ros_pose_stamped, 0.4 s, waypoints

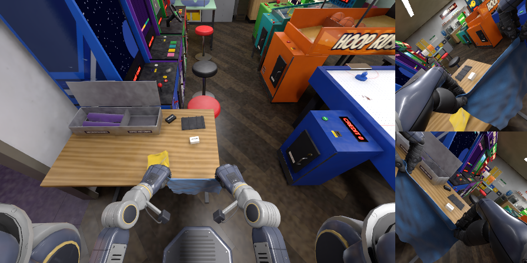R 335 -85 237, 31 12 -94, 87 35 33, 0, tips 15 37 125, 22 49 125, 5 47 126, -12 47 122, -28 49 110. L 334 119 237, 31 -13 -94, -88 35 -34, 0, tips 14 -41 124, 17 -52 126, 4 -47 125, -12 -47 122, -27 -60 109. Base. Head 0 52. Camera 105 0 834, 62 0 -79, 0 -100 0
right_pose: {position: {x: 0.3345, y: -0.0855, z: 0.2371}, orientation: {x: 0.551, y: 0.817, z: 0.140, w: 0.095}}
right_gripper: {position: 0.0000}
right_thumb: {thumb_x: 0.0148, thumb_y: 0.0368, thumb_z: 0.1252}
right_index: {index_x: 0.0221, index_y: 0.0487, index_z: 0.1251}
right_middle: {middle_x: 0.0047, middle_y: 0.0472, middle_z: 0.1257}
right_ring: {ring_x: -0.0124, ring_y: 0.0474, ring_z: 0.1220}
right_little: {little_x: -0.0276, little_y: 0.0494, little_z: 0.1096}
left_pose: {position: {x: 0.3336, y: 0.1186, z: 0.2368}, orientation: {x: -0.553, y: 0.815, z: -0.142, w: 0.094}}
left_gripper: {position: 0.0000}
left_thumb: {thumb_x: 0.0142, thumb_y: -0.0414, thumb_z: 0.1241}
left_index: {index_x: 0.0172, index_y: -0.0522, index_z: 0.1259}
left_middle: {middle_x: 0.0041, middle_y: -0.0470, middle_z: 0.1254}
left_ring: {ring_x: -0.0124, ring_y: -0.0469, ring_z: 0.1218}
left_little: {little_x: -0.0274, little_y: -0.0600, little_z: 0.1085}
base: {forward: 0.0000, left: 0.0000, turn_left: 0.000}
head: {pan: -0.001, tilt: 0.908}

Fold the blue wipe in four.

right_pose: {position: {x: 0.3245, y: -0.0855, z: 0.1971}, orientation: {x: 0.551, y: 0.816, z: 0.146, w: 0.097}}
right_thumb: {thumb_x: 0.0179, thumb_y: 0.0666, thumb_z: 0.1125}
right_index: {index_x: 0.0195, index_y: 0.0330, index_z: 0.1181}
right_middle: {middle_x: 0.0050, middle_y: 0.0399, middle_z: 0.1216}
right_little: {little_x: -0.0275, little_y: 0.0493, little_z: 0.1095}
left_pose: {position: {x: 0.3236, y: 0.1186, z: 0.1968}, orientation: {x: -0.553, y: 0.815, z: -0.144, w: 0.099}}
left_thumb: {thumb_x: 0.0182, thumb_y: -0.0657, thumb_z: 0.1129}
left_index: {index_x: 0.0192, index_y: -0.0361, index_z: 0.1195}
left_middle: {middle_x: 0.0048, middle_y: -0.0401, middle_z: 0.1216}
left_ring: {ring_x: -0.0125, ring_y: -0.0477, ring_z: 0.1218}
left_little: {little_x: -0.0274, little_y: -0.0606, little_z: 0.1089}
base: {forward: 0.0000, left: 0.0001, turn_left: 0.000}
head: {pan: -0.007, tilt: 0.908}
